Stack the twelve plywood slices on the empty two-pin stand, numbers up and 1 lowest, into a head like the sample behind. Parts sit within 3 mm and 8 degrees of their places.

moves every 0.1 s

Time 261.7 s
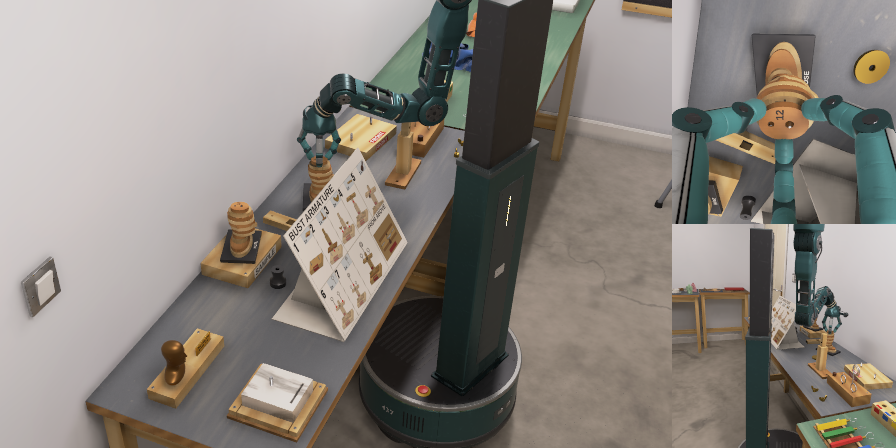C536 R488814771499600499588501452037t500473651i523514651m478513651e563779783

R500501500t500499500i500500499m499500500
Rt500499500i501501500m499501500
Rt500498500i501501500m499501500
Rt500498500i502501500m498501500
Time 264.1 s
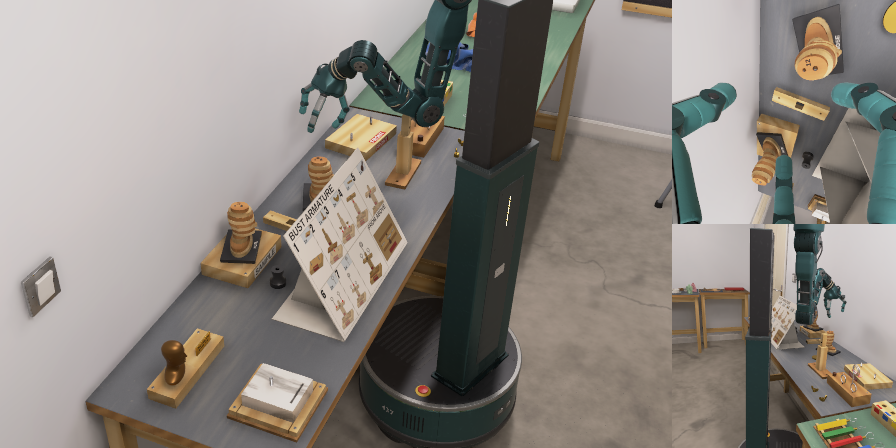C536 R487782771467594495566519428094t500445653i548528652m452527653e560778780

R505488502497504505500
R504495502
hold
R500500500
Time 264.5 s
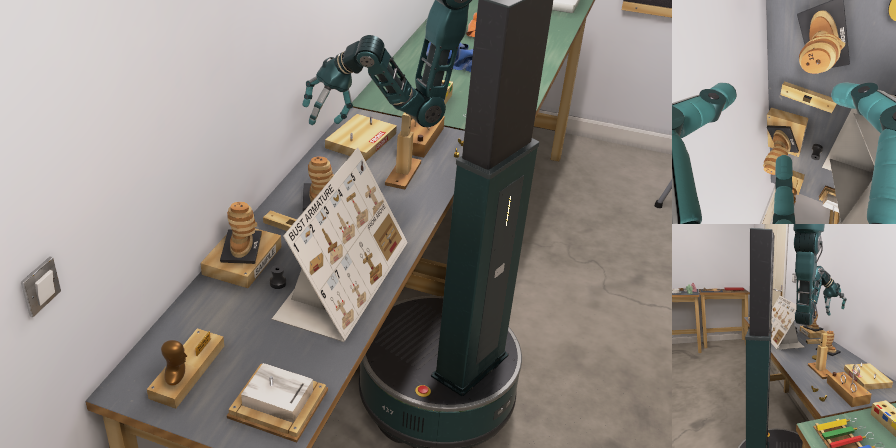C536 R488779772462592493563520425094t500445653i548528652m452528653e561779781

hold
hold
hold
R500500500500501500500
hold
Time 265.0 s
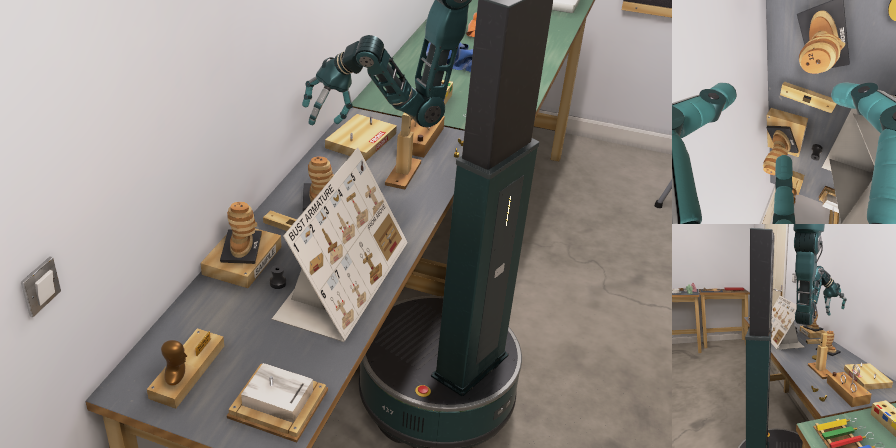C536 R488779772462592493562520424094t500445653i548528652m452528653e560779780

hold
hold
hold
hold
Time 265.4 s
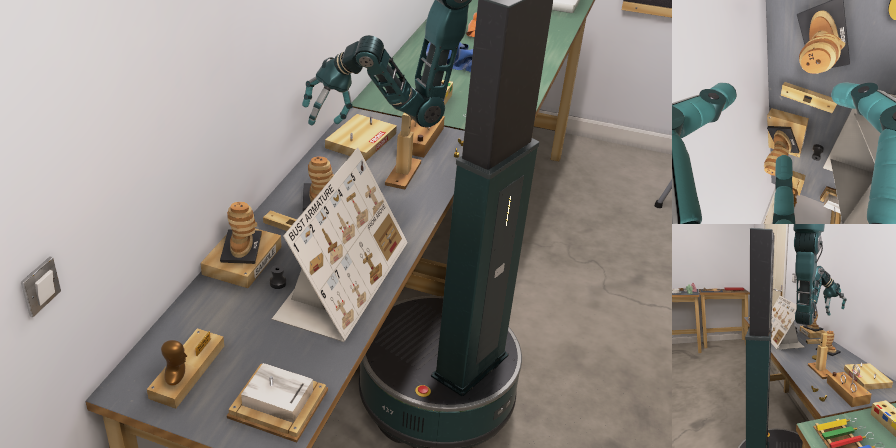C536 R488779771462592494562520424094t500445653i548528652m452528653e560779780

hold
hold
hold
hold
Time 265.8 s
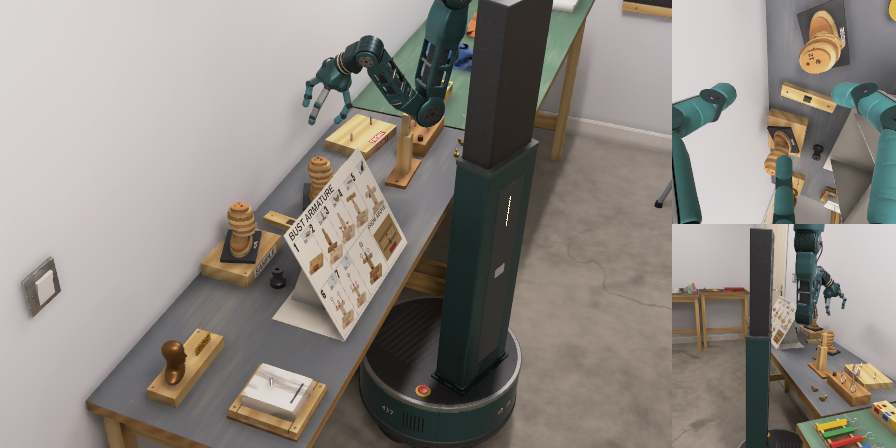C536 R488779772462592494562520424094t500445653i548528652m452528653e560779780

done
